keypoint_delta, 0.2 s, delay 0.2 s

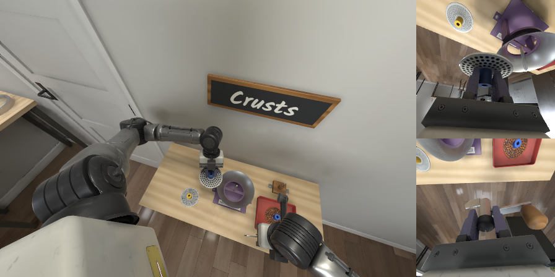R 180 540 -3, 0 100 0, 99 0 -16, 29. L 13 615 231, 0 90 -43, 100 0 0, 25. Base. Camera 1689, 0 83 55, 100 0 0

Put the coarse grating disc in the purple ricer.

R500499500528501496473501504 L596499475475500500524500501 B500500500
